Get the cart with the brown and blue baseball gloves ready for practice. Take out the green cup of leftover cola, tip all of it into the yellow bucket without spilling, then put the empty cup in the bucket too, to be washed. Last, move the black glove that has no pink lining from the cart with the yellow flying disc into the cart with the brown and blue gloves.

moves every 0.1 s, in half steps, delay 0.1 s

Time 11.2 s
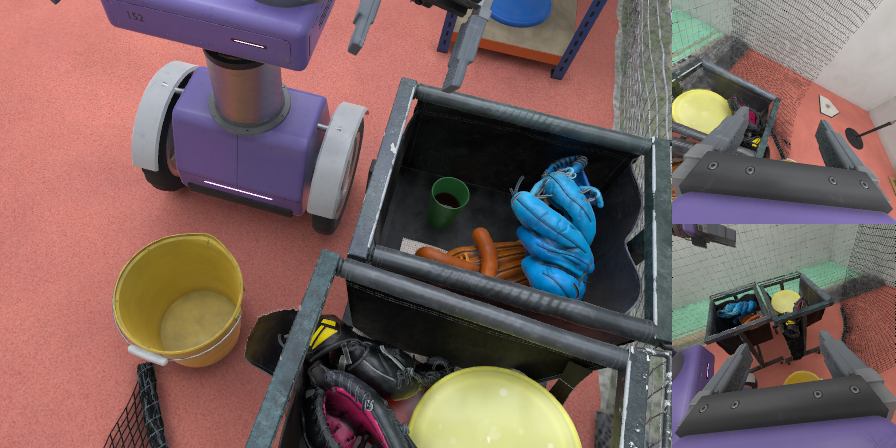C561 R411612378576543450446497416094e379538463 L519597348470543415406472520094e518533459

hold
R500506500 L500506500
R500520500e499518498 L500520500e500518500
R500534500e501536502 L500534500e498536501
R500540500e502544504 L500540500e497544503
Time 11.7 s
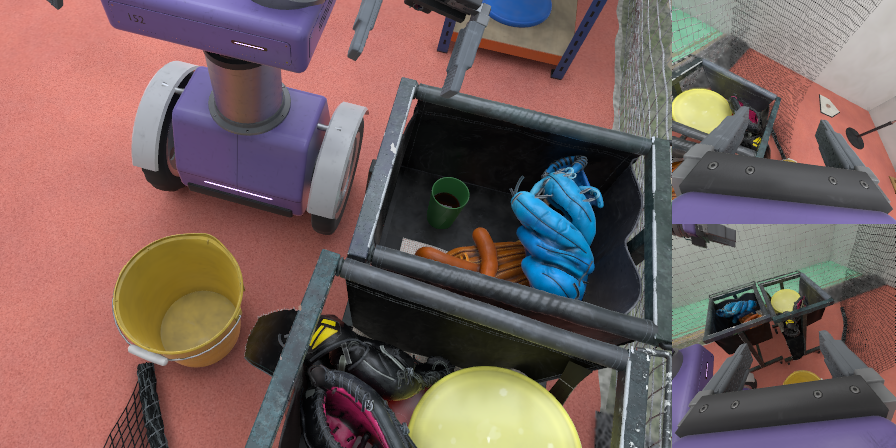C561 R411615378576543450446497416094e379539462 L519600348470543415406473520094e518535459

R500530500e502534504 L500530500e499536503
R500516500e501518502 L500516500e501518502
hold
L500500500
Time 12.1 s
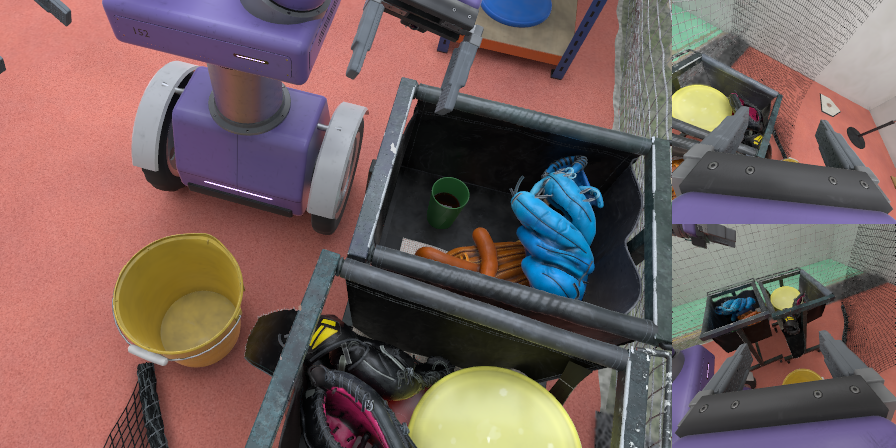C561 R411620378576542450446497416094e379546463 L519605348470543415406473520094e518542459

hold
hold
L510514508506500499500
L524528520512498497500
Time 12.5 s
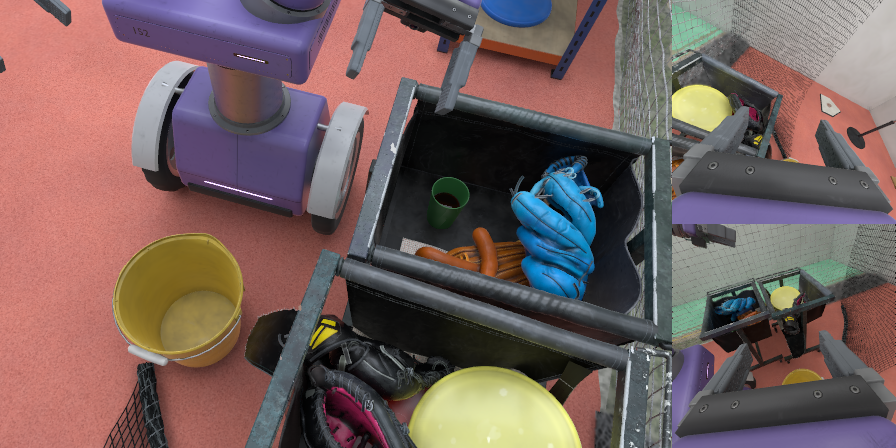C561 R410621378576543450446497416094e379546462 L520606348470545416406472519094e518542459

L543546531518496496500
L556560540523496494500
L569574550532496492500
L576584556536494492500
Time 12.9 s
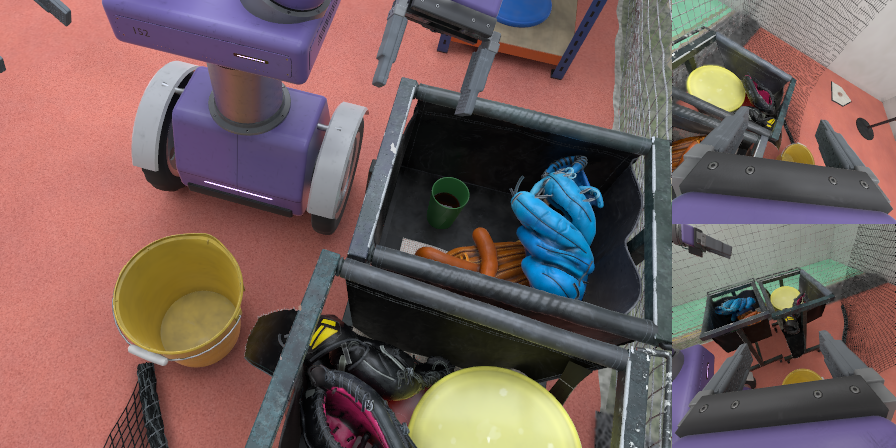C561 R411621378576543450446497416094e379546462 L529616355473557422405474513094e518541458

L580588560536492492500
L578588561535492491500
L580586560537494490500
L581584562537494490500
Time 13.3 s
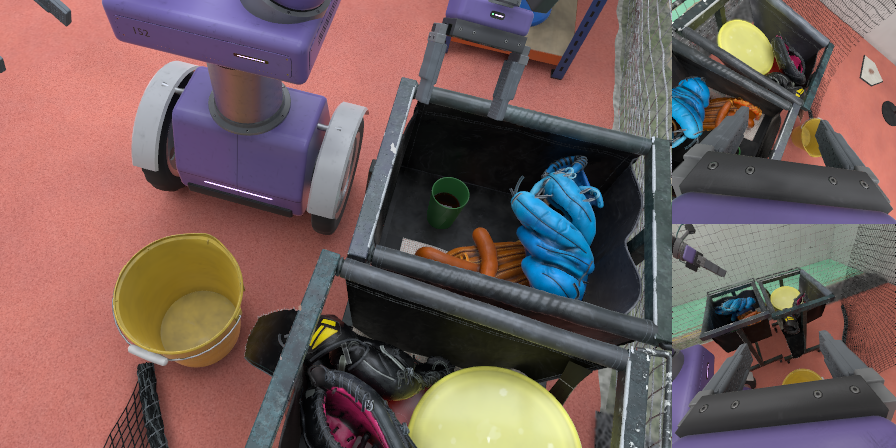C561 R410621378576543450446497416094e379546462 L548637370482579442402478501094e522542448

L581584562534492489500
L578584561531492490495
L572590557529492491500
L564596550524492491482
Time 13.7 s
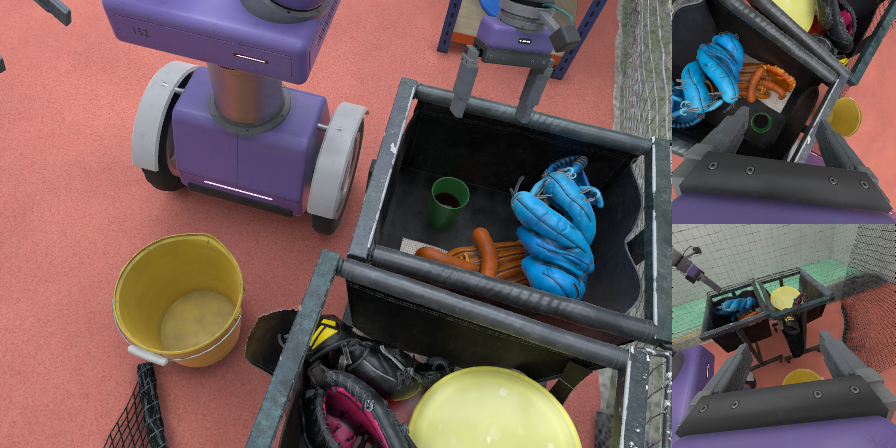C561 R410621378576543450446497416094e379546462 L563653382489591459402485492094e528545440

L550606537519494494500
L533616524514496496469
L517622514507498497500
L507618506504498498484e571574468
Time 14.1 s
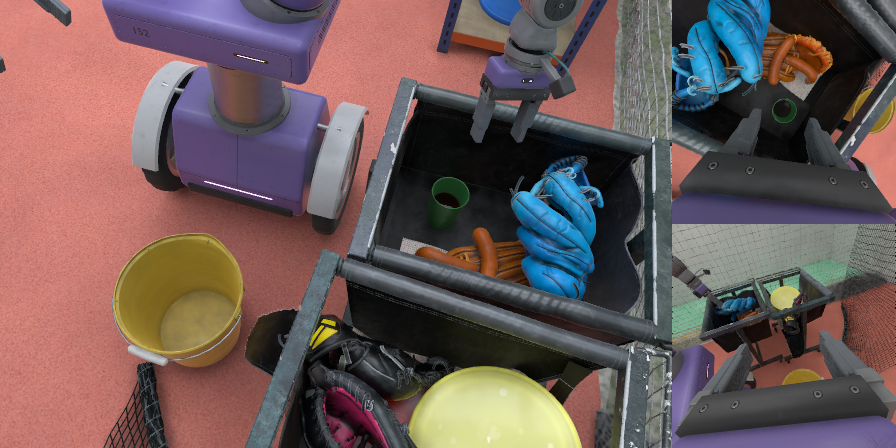C561 R411621378576543450446497416094e379546462 L572677389494595471401490486059e540555427

L502606504e569572484
L500590500499498498494e559566495
L499566498e545552502
L500544500e531538506
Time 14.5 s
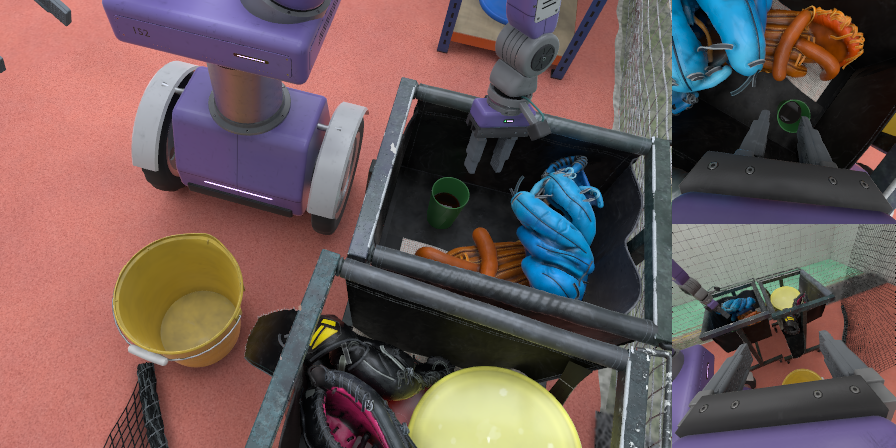C561 R411621378576543450446497416094e379546463 L573699389495596472402490485040e554571422

L502520499498500501500
hold
hold
hold
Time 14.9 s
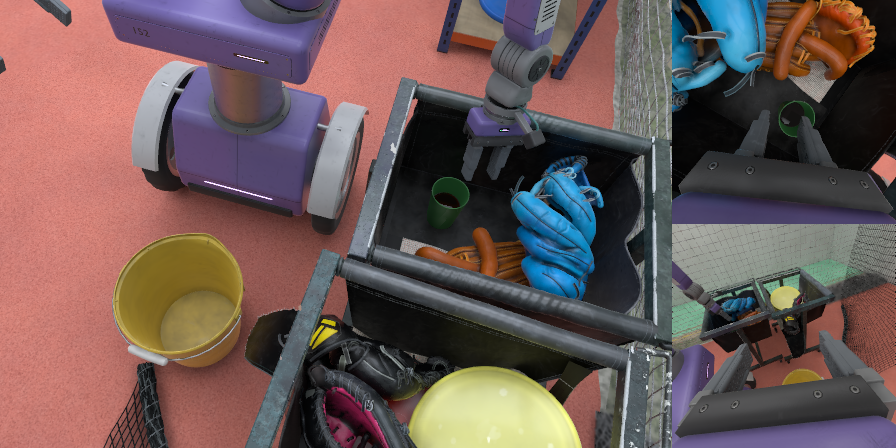C561 R411621378576543450446497416094e379546462 L573703389495596471402490485040e559576423

hold
L497518499
L497538499
L497554499
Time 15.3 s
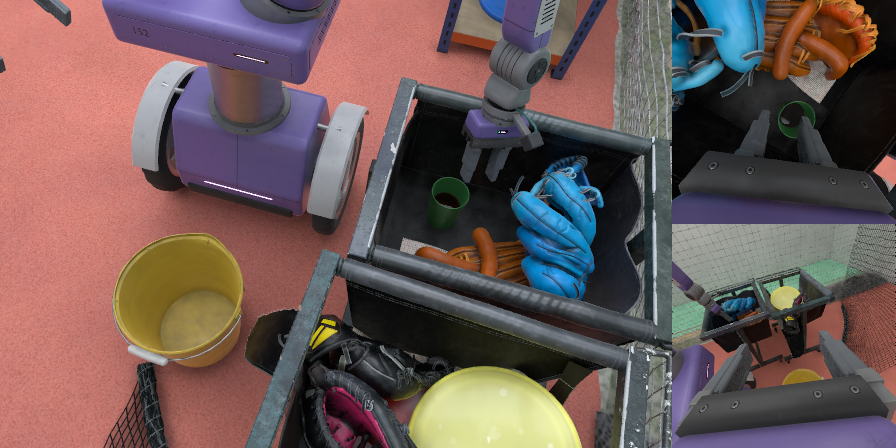C561 R410621378576543450446497416094e379546462 L572707389494596471402490485040e561579423

L497562499
L496566500
L497564499502500499500
L497554499
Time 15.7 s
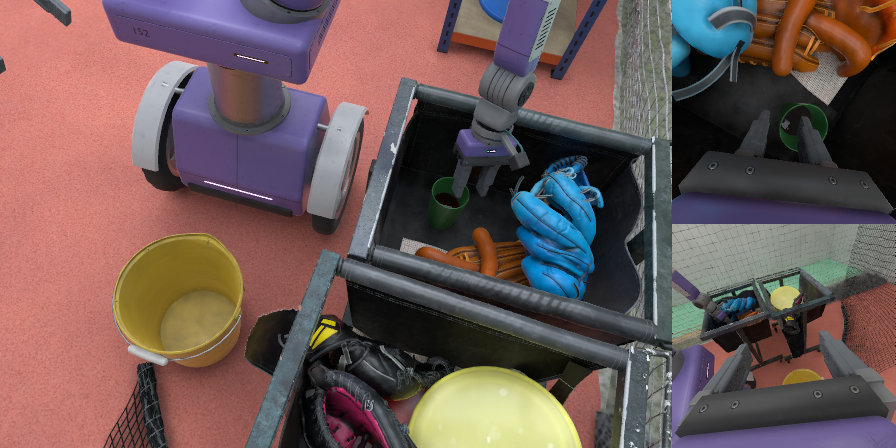C561 R411621378576543450446497416094e379546462 L572719389494596471402490485040e568590428

L499540498
L500522500
hold
hold
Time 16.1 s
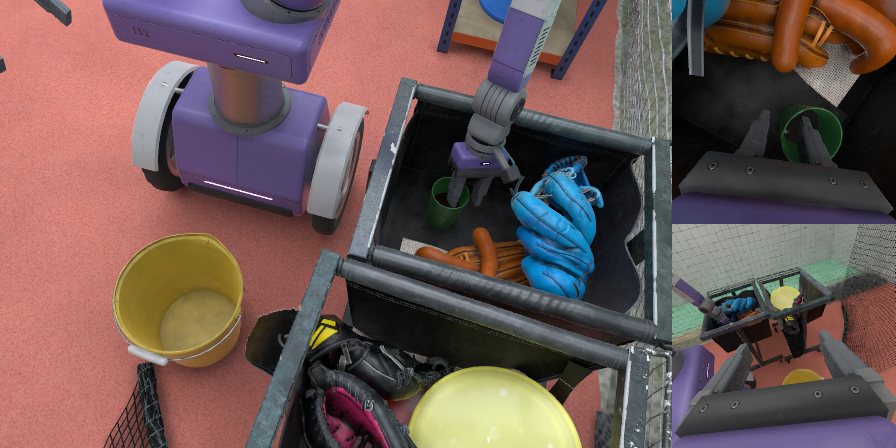C561 R411621378576543450446497416094e379546462 L571727389495596472402490485040e572600431

L502500499500500500468
hold
hold
hold
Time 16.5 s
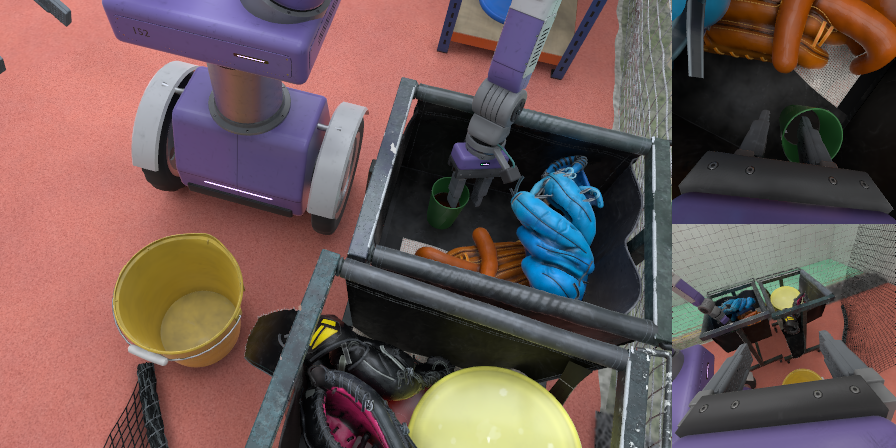C561 R411621378576543450446497416094e379546462 L571727389495596472402490485039e572600431

hold
hold
L501498502
L501486502
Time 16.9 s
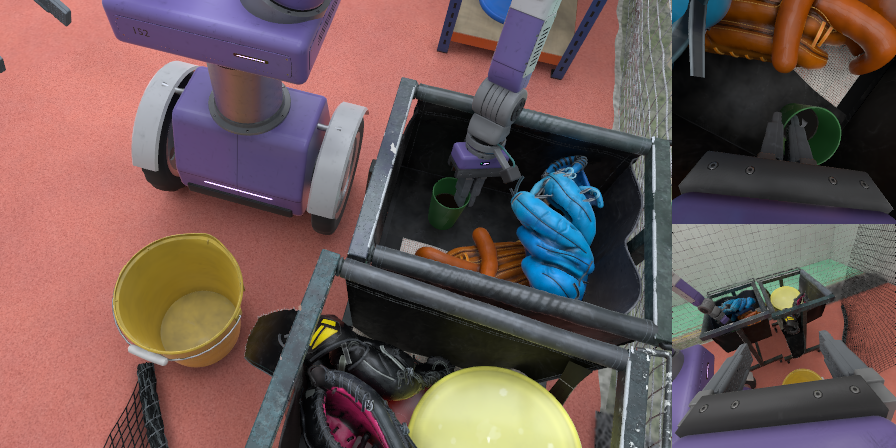C561 R410621378576543450446497416094e379546462 L571726389494596472402490485010e572600431

L500468500499500498497
L499446498
L499432498
L499424498
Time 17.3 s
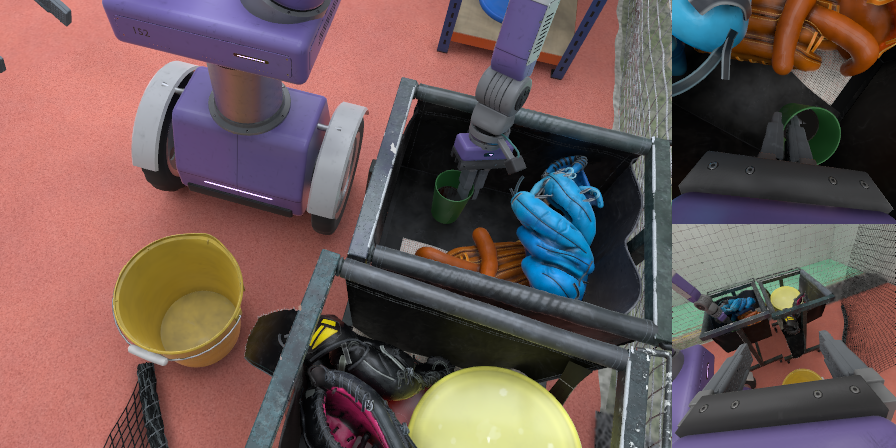C561 R411621378576543450446497416094e379546462 L572716389495596472402491485009e567589428

L500426500
L500436500
L498452501501500502500
L498474501
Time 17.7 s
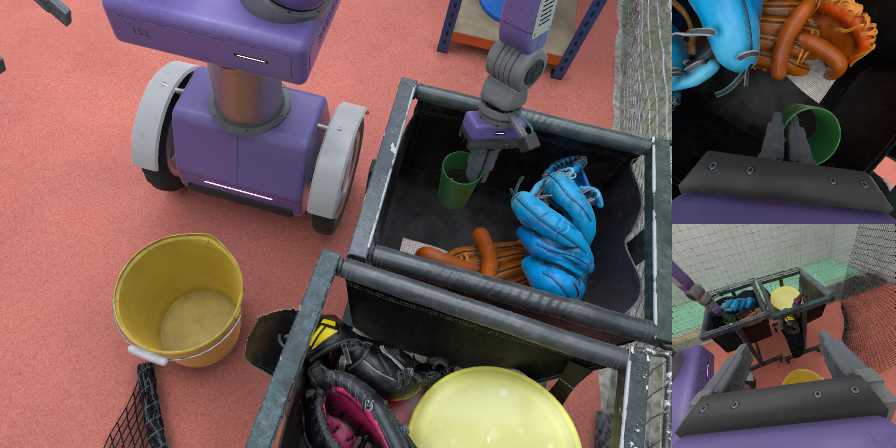C561 R411621378576543450446497416094e379546462 L571703389495596472402491485009e559577422

hold
hold
L500500500
L500496500
